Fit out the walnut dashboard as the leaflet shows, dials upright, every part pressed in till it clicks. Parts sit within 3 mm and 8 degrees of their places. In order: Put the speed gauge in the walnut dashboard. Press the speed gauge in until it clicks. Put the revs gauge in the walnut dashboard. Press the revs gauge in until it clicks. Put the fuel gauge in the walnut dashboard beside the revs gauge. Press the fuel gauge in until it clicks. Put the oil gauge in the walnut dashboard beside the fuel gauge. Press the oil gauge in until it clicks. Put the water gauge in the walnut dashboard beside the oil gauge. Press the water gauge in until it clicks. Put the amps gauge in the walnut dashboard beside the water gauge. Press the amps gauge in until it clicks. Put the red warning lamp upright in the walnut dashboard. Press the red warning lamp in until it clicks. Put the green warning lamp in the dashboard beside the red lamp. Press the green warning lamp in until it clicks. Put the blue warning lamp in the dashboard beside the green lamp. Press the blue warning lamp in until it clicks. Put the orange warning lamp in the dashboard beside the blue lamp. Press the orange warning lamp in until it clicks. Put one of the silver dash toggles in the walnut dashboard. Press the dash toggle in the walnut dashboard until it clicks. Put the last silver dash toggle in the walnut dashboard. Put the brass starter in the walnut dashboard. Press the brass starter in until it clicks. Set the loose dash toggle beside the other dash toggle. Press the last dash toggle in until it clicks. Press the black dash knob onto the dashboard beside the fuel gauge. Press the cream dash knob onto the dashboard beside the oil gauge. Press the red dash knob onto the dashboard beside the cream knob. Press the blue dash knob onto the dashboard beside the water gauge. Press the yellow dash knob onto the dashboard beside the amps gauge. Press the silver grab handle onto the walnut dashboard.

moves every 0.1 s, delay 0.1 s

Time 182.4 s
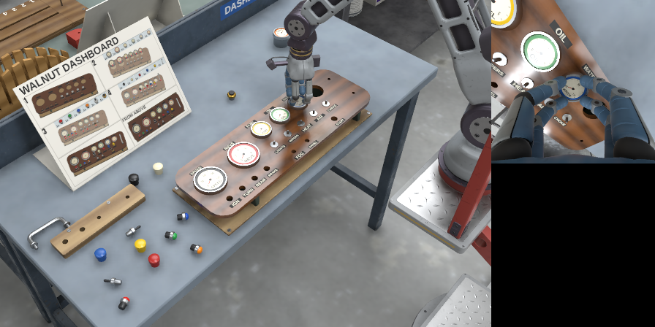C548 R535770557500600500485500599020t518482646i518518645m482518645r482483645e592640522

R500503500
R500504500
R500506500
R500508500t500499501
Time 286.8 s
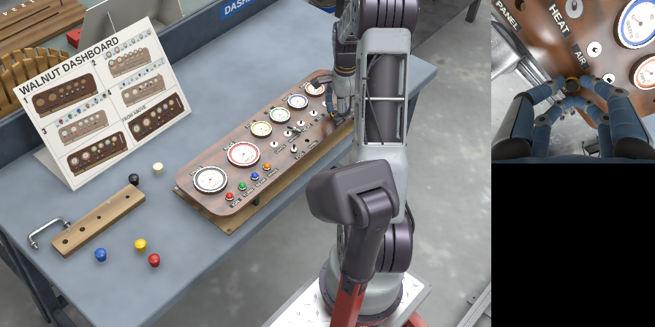C548 R564772543502600502474498597020t518481646i518517647m482506646r482496646e561646473

hold
hold
hold
Rt500507498i500489496m500491496r500509496
R500499500t500499500i500499500m500499500r500501500
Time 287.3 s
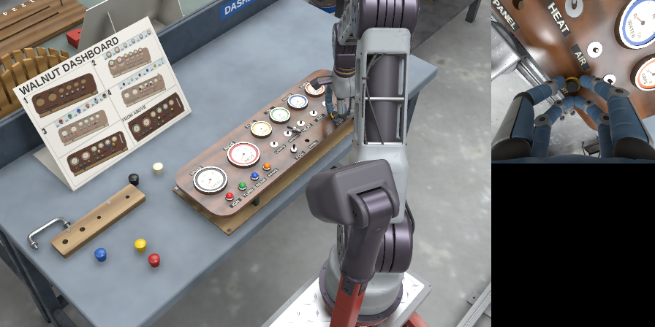C548 R564773543502600502474498597020t518481646i518517647m482507646r482496646e561646473

R500498500i500501500m500501500r500499500
R500498500
Rt500500499i500501499m500500499r500499499
Rt500499500i500501500m500501500
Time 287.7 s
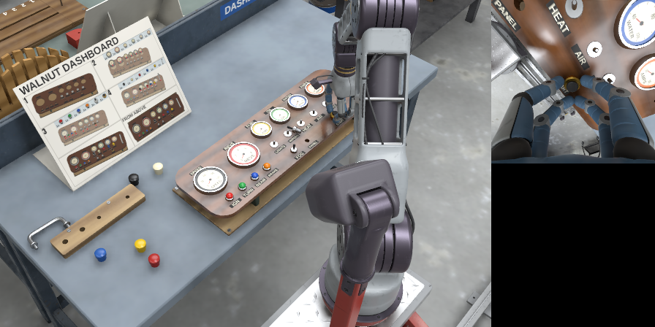C548 R564772543502600502474498597024t518479646i518519647m482508646r482494646e561646472

Rt500495500i500504500m500505500r500495500
Rt500494500i500505500m500510500r500490500
Rt500498501i500500499m500510501r500490501
R501498500t500506501i500494500m500501501r500497501
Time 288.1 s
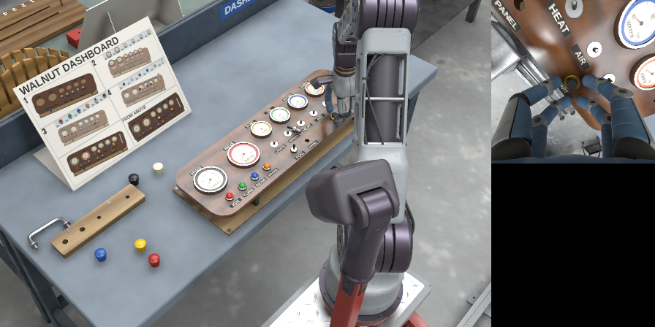C548 R564772543502600502474498597033t518474646i518522647m482516646r482486646e561646472

R502496500t500510500i500495500
R502495500t500506500i500496500m500496500
R501495500t500505500i500495500
Rt500503499i500496499m500496498r500504499
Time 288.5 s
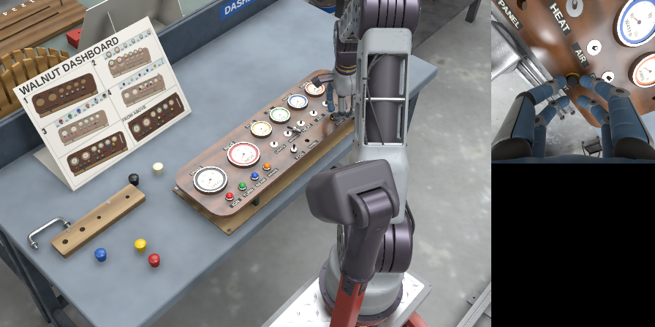C548 R565770543502600502474498597018t518483647i518517647m482514647r482486647e561645471

R500500500t500507497i500490496m500489496r500510496
R500502500t500501500i500499500m500499500r500500499
R500502500t500500501m500503501r500497501
R500503500t500498501m500504501r500496501
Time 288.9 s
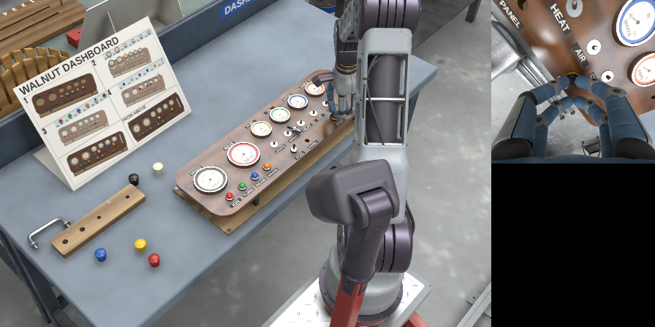C548 R565770543502600502474498597009t518487646i518511645m482510646r482490645e561645471

R500505500t500503499i500497499m500495498r500506499
R500507500500500499500t500504498i500496499m500491497r500509497
R500507500i500496499
R500508499m500496499
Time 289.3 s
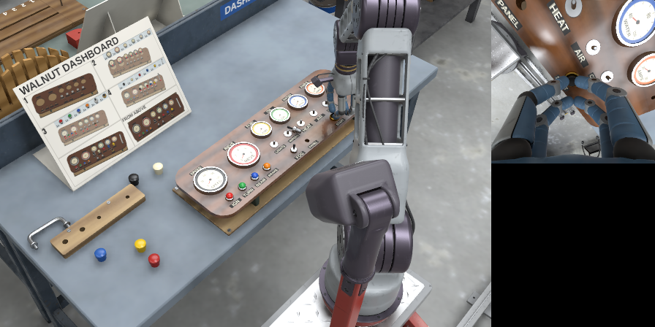C548 R565771543502600503474498597008t518487645i518510644m482506644r482493645e561645472

R500509499
R501509499
hold
hold
R494496494500506499500r500503499
